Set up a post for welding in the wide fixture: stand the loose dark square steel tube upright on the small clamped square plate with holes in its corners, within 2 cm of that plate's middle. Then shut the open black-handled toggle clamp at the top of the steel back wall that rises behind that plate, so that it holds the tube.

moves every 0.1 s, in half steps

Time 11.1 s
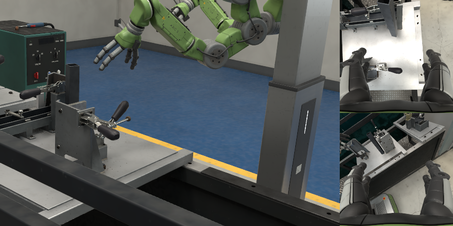C518 R499585845432553450460530586126t518426647i518574647m482574647r482426647e588588825 L458602695458587526567510573126t518574647i518426647m482426647r482574647e544589703

R502498499 L502498499t500499500i500501500m500501500r500499500
L494498502502502501500t500494500i500506500m500506500r500494500
L479498506507506504500t500488500i500512500m500512500r500488500
L463498510512508505500t500489500i500512500m500512500r500488500
L452498513516512506500t500491500i500511500m500511500r500489500
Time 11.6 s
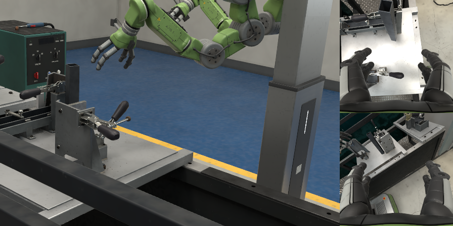C518 R499585845432553450460530586126t518426647i518574647m482574647r482426647e588587825 L452602697458584533570507571107t518562647i518438647m482438647r482562647e541589701

L444496515519514509500t500494500i500511500m500511500r500489500
L440496514520514511500t500495500i500511500m500511500r500489500
L440496514520512511500t500495500i500510500m500510500r500490500
L440498516521512511500t500493500i500504500m500504500r500496500
L442502515520512511500t500492500i500504500m500504500r500496500
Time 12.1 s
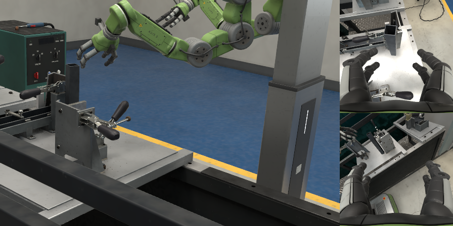C518 R499585845432553450460530586126t518426647i518574647m482574647r482426647e588587825 L436602701457573553578501562085t518552647i518451647m482451647r482549647e529587696

L444506515520512511500t500499500i500506500m500506500r500494500
L454508512515510510500t500488500i500525497m500525497r500475497
L465506509512506507500t500499500i500500499m500500499r500500499
L481504505508504506500t500491500i500506500m500506500r500494500
Lt500503500i500487501m500487501r500513501
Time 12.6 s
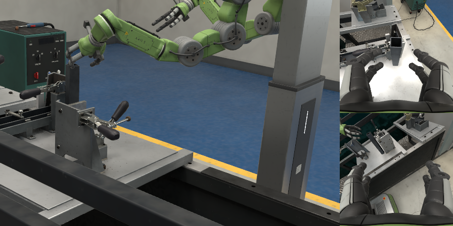C518 R499585845432553450460530586126t518426647i518574647m482574647r482426647e588587825 L426603704457564563583500557067t518544647i518461646m482461646r482539646e521586693

L502498501
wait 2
Li500499500m500499500r500501500
hold
L504498501
L506498500
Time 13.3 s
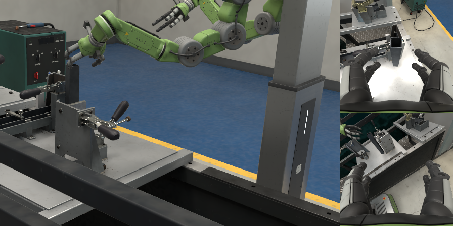C518 R499585845432553450460530586126t518426647i518574647m482574647r482426647e588587825 L426603704456564563582500557078t518547647i518453647m482453647r482547647e521586693

hold
hold
hold
L493512514t500497500i500503500m500503500r500497500
L482526527500502500500t500496500i500505500m500505500r500495500
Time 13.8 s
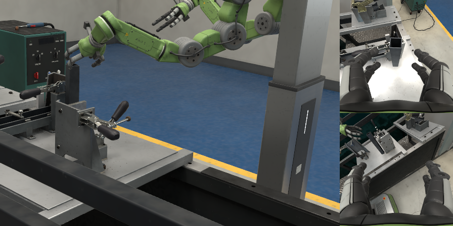C518 R499585845432553450460530586126t518426647i518574647m482574647r482426647e588587825 L425605706457564563582500557076t518546647i518454647m482454647r482546647e521587693

L477536537
L477536537t500497500i500505500m500505500r500495500
L479536537t500496500i500505500m500505500r500495500
L481534536i500505500m500505500r500495500
L482530534t500496500i500505500m500505500r500495500
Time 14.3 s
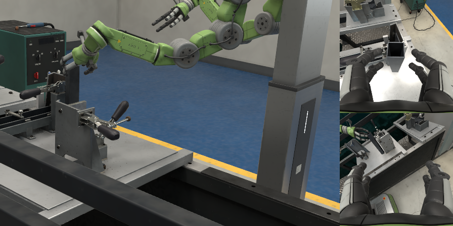C518 R499585845432553450460530586126t518426647i518574647m482574647r482426647e588587825 L418615715458564564583500556063t518540647i518461647m482461647r482539647e518589696

L486524526t500495500i500505500m500505500r500495500
L493512514t500495500i500505500m500505500r500495500
L499502504t500495500i500505500m500505500r500495500
L502498501t500494500i500505500m500505500r500495500
Lt500494500i500505500m500505500r500495500
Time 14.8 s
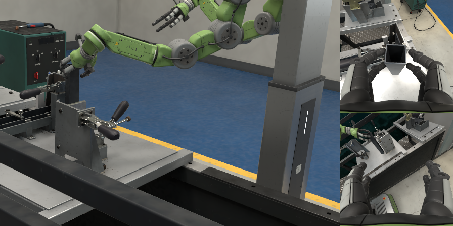C518 R499585845432553450460530586126t518426647i518574647m482574647r482426647e588588825 L417618718457564564583500556048t518532647i518468647m482468647r482532647e517589698

Lt500494500i500505500m500505500r500495500
Lt500494500i500505500m500505500r500495500
Lt500494500i500506500m500506500r500494500
Lt500494500i500506500m500506500r500494500
Lt500499500i500501500m500501500r500494500
Lt500486495i500519494m500519494r500482494
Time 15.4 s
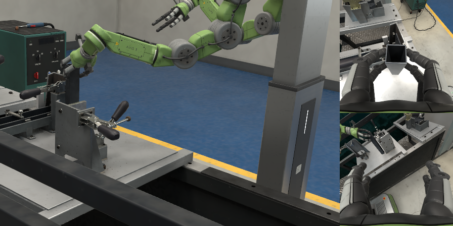C518 R499585845432553450460530586126t518426647i518574647m482574647r482426647e588587825 L417618718457564564583500556037t518526648i518472647m482472647r482525647e517589698

Lt500473488i500537483m500537483r500465483
Lt500464482i500550471m500550471r500454472
Lt500466482
Li500548472m500548472r500456474
L506494498
Lt500467483
hold
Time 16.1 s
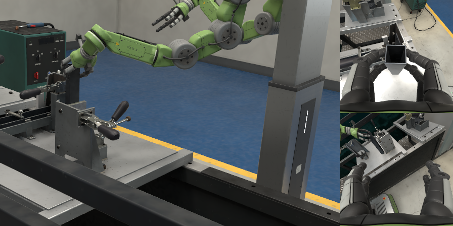C518 R499585845432553450460530586126t518426647i518574647m482574647r482426647e588588825 L417618718457564564583500556033t518523646i518474646m482474646r482523646e518590698

hold
L504474499
L504456499500498500500
L502438499501490502500
R506498500 L506436500500478500500e515502509
L509434502500468500500e524508514
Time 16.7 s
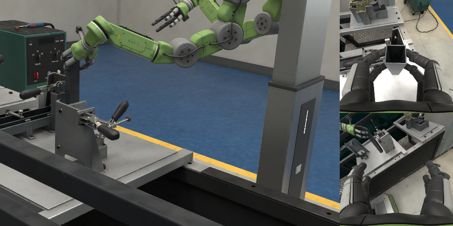C518 R499585845432553450460530586126t518426647i518574647m482574647r482426647e588588825 L417609718453564560578500562033t518523646i518474646m482474646r482523646e519589699

L510434499500464500500
L513440493501462502500
L516448483501462502500
L521456472500462500500
L525458460500462500500
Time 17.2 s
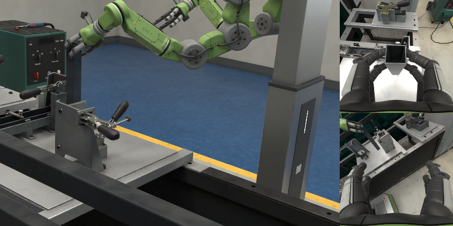C518 R499585845432553450460530586126t518426647i518574647m482574647r482426647e588588825 L419596714435564541553500585033t518523646i518474646m482474646r482523646e527590702

L532466450500462500500
L537470443501460502500
L538474440501460502500
L537476443498462501500
L535478445498462501500
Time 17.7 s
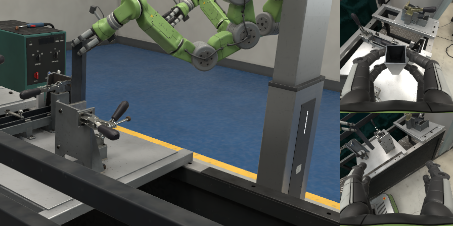C518 R499585845432553450460530586126t518426647i518574647m482574647r482426647e588588825 L426590699425564517521500598033t518523646i518474646m482474646r482523646e537592704

L535478443500462500500
L535478443500460500500
Re498498501 L536478441500460500500e513506503
L536480441498460501500
L536480441498462501500
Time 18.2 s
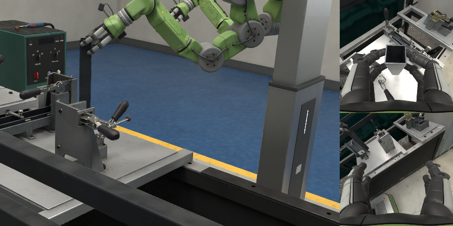C518 R499586845432553450460530586126t518426647i518574647m482574647r482426647e588588825 L435586684424564490487499599033t518523646i518474646m482474646r482523646e542593705

L536482441500462500500
L535484443500460500500
L535486443498460499500
L535488443498460499500
L535490443500460500500
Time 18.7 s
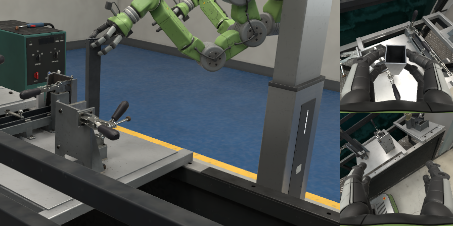C518 R499585845432553450460530586126t518426647i518574647m482574647r482426647e588588825 L443583668432564465454500589033t518523646i518474646m482474646r482523646e543592705

L533492446500462500500
L535494443500462500500
L534494441498462501500
L525494440498464501500
L515494438498468501500
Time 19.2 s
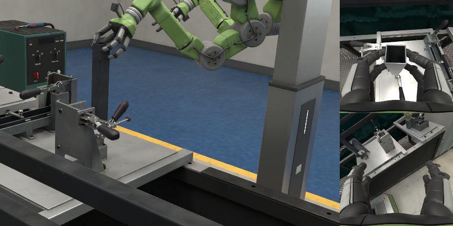C518 R499585845432553450460530586126t518426647i518574647m482574647r482426647e588588825 L451583652447564444427500568033t518523646i518474646m482474646r482523646e542591704

L502494446500480500500
L493494456
L494494477
hold
L507492502
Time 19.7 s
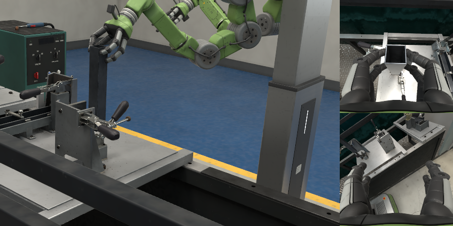C518 R499585844432553450460530586126t518426647i518574647m482574647r482426647e588588825 L449583642453565440421500562033t518523646i518474646m482474646r482523646e537589701

hold
L504496501
L498514499
L492536494
L487558489
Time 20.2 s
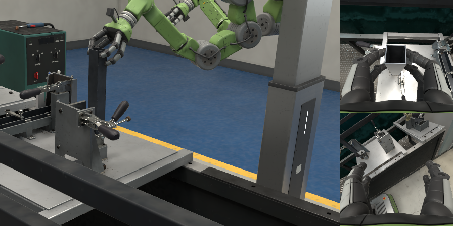C518 R499585845432553450460530586126t518426647i518574647m482574647r482426647e588588825 L448587642453565440421500562033t518523646i518474646m482474646r482523646e538590701

L486570487
L484576488
L487572489
L487558491
L488540493
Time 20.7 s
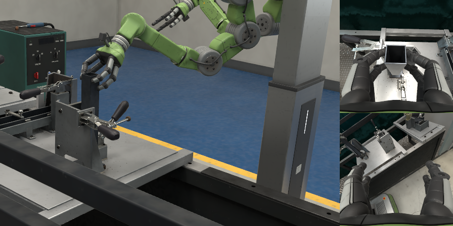C518 R499585845432553450460530586126t518426647i518574647m482574647r482426647e588588825 L444606638453565440421500562033t518523646i518474646m482474646r482523646e540596701

L491526496
L498516499
L502512501
L504508501
L504504501
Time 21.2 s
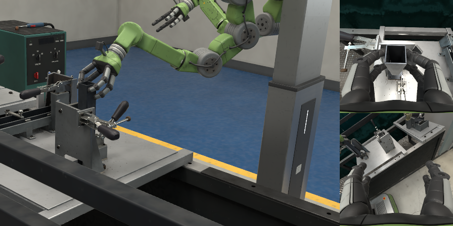C518 R499585845432553450460530586126t518426647i518574647m482574647r482426647e588588825 L442613638453565440421500562033t518523646i518474646m482474646r482523646e540597701

L504498501
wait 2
L502496501t500483494i500528490m500527490r500475491
Lt499500500i500501500m500501500r500499500
Lt500501500i500499500m500499500r500501500
L504492499t500501500i500498500m500499500r500501500
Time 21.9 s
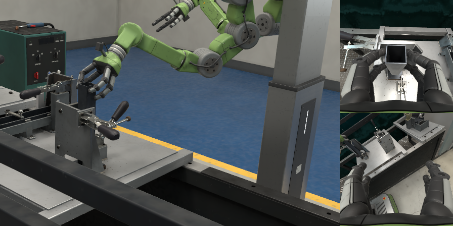C518 R499585845432553450460530586126t518426647i518574647m482574647r482426647e588588825 L442613638453565440421500562038t518526647i518472647m482472647r482525647e540597701

L504482499t501501500i500499500m500499500r500501500
L503470497t500502500i500498500m500498500r500501500
L501460496t500509500i500493500m500492500r500509500
L498454492t500513500i500490500m500489500r500514500
L494446485t500510500i500492500m500492500
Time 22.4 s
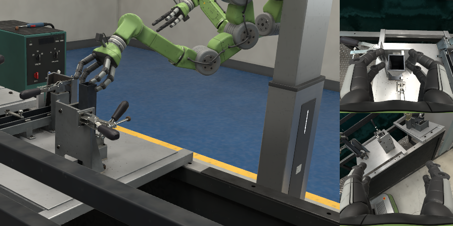C518 R499585845432553450460530586126t518426647i518574647m482574647r482426647e588588825 L441604637453564440421500562055t518536647i518465647m482464647r482535647e537595700

L491440480t500504500r500506500
L491448482r500501500
L495462487
L498478492
hold
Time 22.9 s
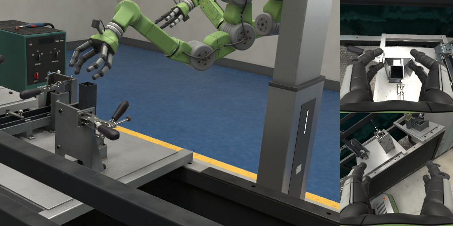C518 R499585845432553450460530586126t518426647i518574647m482574647r482426647e588588825 L439594633453565440421500562060t518538647i518462647m482462647r482539647e532590697

hold
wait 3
L502500499
hold
hold
hold
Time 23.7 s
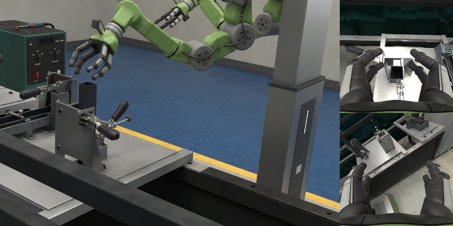C518 R499585845432553450460530586126t518426647i518574647m482574647r482426647e588588825 L439594633453564440421500562060t518538647i518462647m482462647r482539647e531590697

L508496477499502498500t500494500i500506500m500506500r500494500
L515496448497504495500t500489500i500511500m500511500r500489500
L522496420496506493500t500488500i500512500m500512500r500488500
L528500402497506490500t500488500i500513500m500512500r500488500
L531504390497506490500t500487500i500513500m500513500r500487500
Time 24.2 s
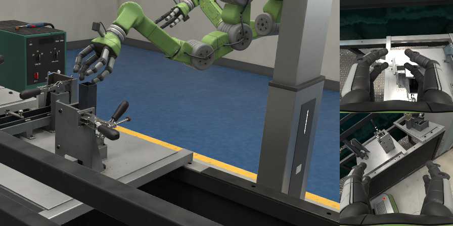C518 R499585845432553450460530586126t518426647i518574647m482574647r482426647e588588825 L443594616454566441424506565032t518523647i518476647m482475647r482525647e530588691

L533512388495506489500t500489500i500512500m500512500r500488500
L533520390495508489500t500491497i500513496m500513496r500487496
L532526394495508489500t500498500i500503500m500502500r500498500
L532530392496506491500t500496499i500506498m500506498r500494498
L531534397496506491500t500487495i500518492m500518492r500482492
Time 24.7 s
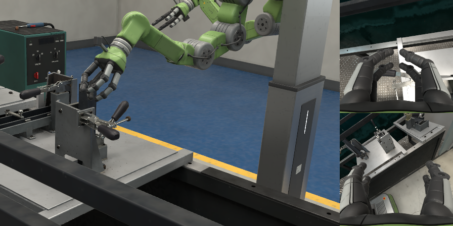C518 R499585845432553450460530586126t518426647i518574647m482574647r482426647e588588825 L451601587457569441429515569008t518512646i518488645m482487645r482513645e529585677

L527540406496506491500t500498499i500503499m500503499r500497499
L525544421496506491500t500505502i500494503m500495503r500505503
L517550448497504495500i500491504r500508504
L512554474
L509558494
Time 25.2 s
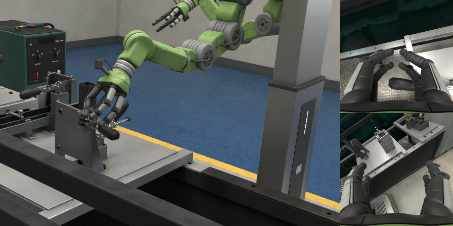C518 R499585845432553450460530586126t518426647i518574647m482574647r482426647e588588825 L455614572459570442433520571012t518514647i518486646m482486647r482514646e528584669

L511554501499498502500m500499500
L523536510504490509500
L539514515510482516500
L552500524514478523500
L558498530515476527500
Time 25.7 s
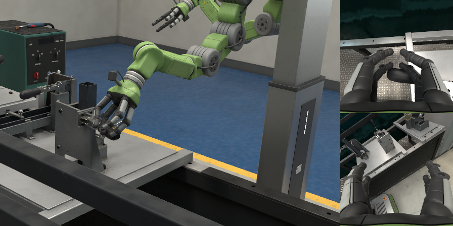C518 R499585845432553450460530586126t518426647i518574647m482574647r482426647e588588825 L463620576457569441423506563012t518515647i518486647m482485647r482514647e534590673

L560498538515476527500
L557498545515476527500
L553500550517476526500
L545500552517476526500
L537502552518478528500
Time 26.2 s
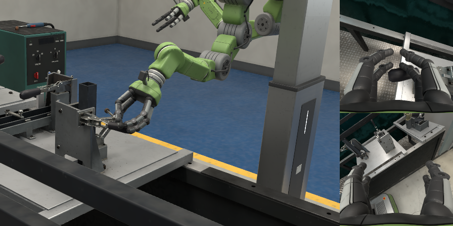C518 R499585845432553450460530586126t518426647i518574647m482574647r482426647e588588825 L476620588454566441413478544012t518515647i518486647m482485647r482515647e546596686

L533502553518478528500
L526504553519478526500
L520504551519476526500
L514504546519478526500
L511506543519480524500
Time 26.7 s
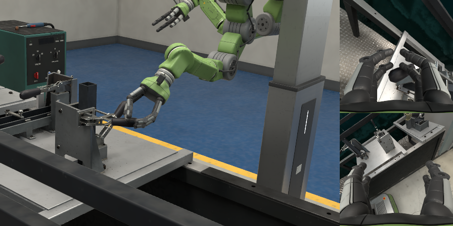C518 R499585845432553450460530586126t518426647i518574647m482574647r482426647e588588825 L481621601450564442415452520012t518515647i518486647m482485647r482515647e554598699

L507506535516482521500r500499499
L506506530513484517500
L503506526515484517500
L503506526515484517500
L499508529515484517500r500498499
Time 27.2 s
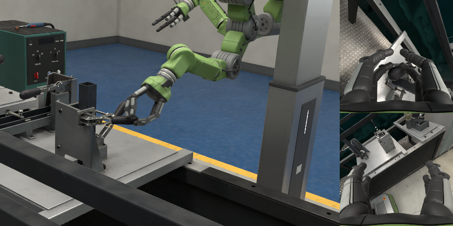C518 R499585844432553450459530586126t518426647i518574647m482574647r482426647e588588825 L482622607449562441423437500012t518515647i518486647m482485647r482516647e558599705

L498510532515484517500
L496512532514488513500r500496499
L494512533513492509500m500503499
L494512531510496506500m500503498r500495499
hold
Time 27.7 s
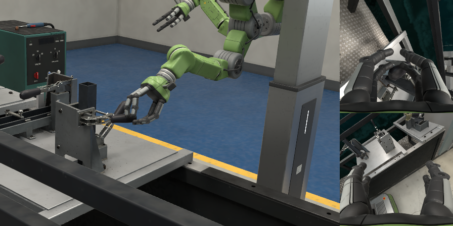C518 R500585845431553450460530586126t518426647i518574647m482574647r482426647e588588825 L481623612448562441430430488013t518515647i518486647m482485647r482516647e560599708

R498500501 L498506509
hold
Lt500503500i500497500m500499500r500498499
L499504502496508493500t500508500i500491500m500493500r500504499
L499500496490514486500t500513500i500486500m500485500r500512499
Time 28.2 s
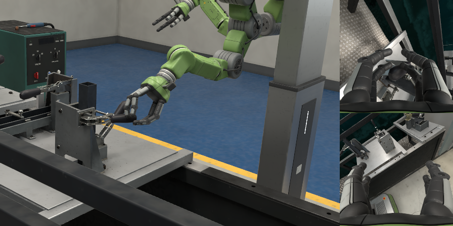C518 R499585845431553450460530586126t518426647i518574647m482574647r482426647e588588825 L481624611448563442428431490022t518520647i518481647m482481647r482517646e560599708

R501502502 L501496487487520481500t500516500i500483500m500481500r500520499
L506488482482522480500t500515500i500484500m500484500r500524499
L524468488485518481500
L543448499489512488500r500506500
L556434518494506493500r500499501
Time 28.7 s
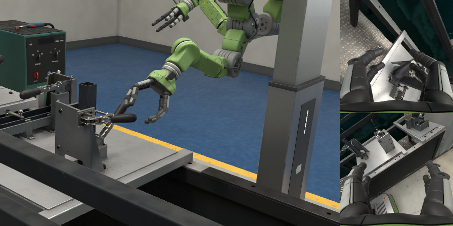C518 R499586845432553450459530586126t518426647i518574647m482574647r482426647e588588825 L486616610449563442419442509057t518537647i518464647m482463647r482540646e559598708

L560430532r500496501
L548440535
L533458524
L515478510
L507492502
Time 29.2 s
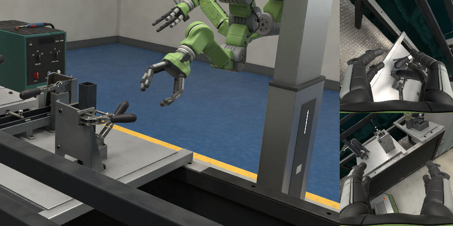C518 R499586845432553449460530586126t518426647i518574647m482574647r482426647e588588825 L495605616449563442419443509057t518537647i518463647m482463647r482537646e564594714

hold
L501500498
hold
hold
hold
